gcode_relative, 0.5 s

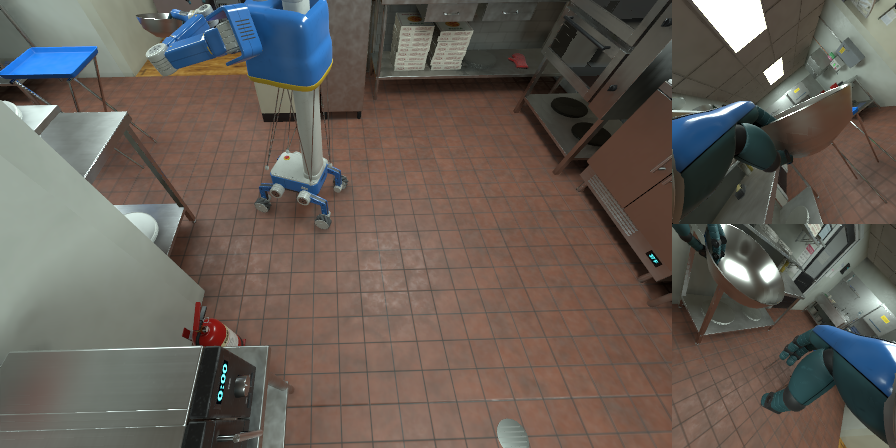R 622 -265 262, 6 7 -100, 70 71 9, 60, tips 15 9 124, 21 84 126, 4 84 125. L 549 35 236, 66 7 -75, -73 -18 -66, 0, tips 9 -40 123, 25 -46 123, 8 -54 126. Base. Camera -713 1279 838, 18 -53 -83, -95 -32 -1

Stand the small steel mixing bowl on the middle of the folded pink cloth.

T1 G91 G1 X0.0 Y0.0 Z0.0 A0.0 B0.0 C0.0 S59.7
T2 G91 G1 X-0.1 Y0.3 Z-0.1
T2 M100 (thumb) 4.0 -1.1 -1.3
T2 M100 (index) 0.7 0.3 -0.6
T2 M100 (middle) -0.5 -0.5 0.2
M100 (base) -158.7 34.5 -7.3
